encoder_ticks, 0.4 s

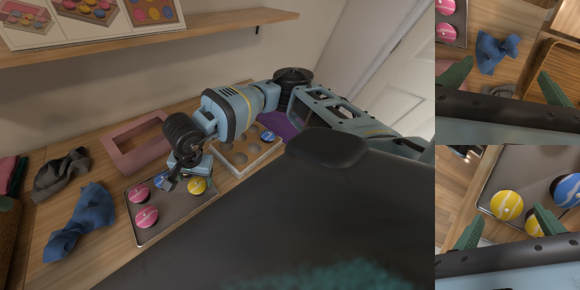R joints 104 34 -92 126 -98 89 -43, 359 -108 85, 1 0 -100, 71 70 1, 84. L joints 126 57 -87 114 106 -101 60, 422 269 257, 0 0 -100, -1 100 0, 110. Torso joints 458. Base. Head -35 50. Camera 145 -44 510, 53 -37 -77, -57 -82 0
3229,2440,1007,3478,936,3058,1557,84,3487,2693,1060,3348,3248,895,2730,110,458,0,0,2048,1650,2617

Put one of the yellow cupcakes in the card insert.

3221,2443,1001,3478,925,3052,1554,84,3487,2693,1060,3348,3248,896,2730,110,458,0,0,2048,1650,2617
